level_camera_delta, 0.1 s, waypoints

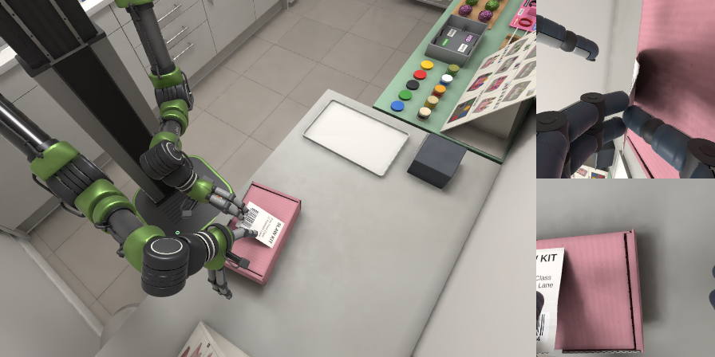R -131 697 178, 23 97 -3, -44 8 -89, 126, tips 0 -75 145, 12 74 146, -12 74 146. L -137 714 309, 84 35 -41, -31 94 15, 0, tips 0 6 144, 12 -6 146, -12 -6 146. Base. Camera 844, -8 87 49, 100 9 0

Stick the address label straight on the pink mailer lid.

R519515523499500501500t500500500i500500500m500500500 L490523505503500506500t500493497i500511494m500510495 B500499500
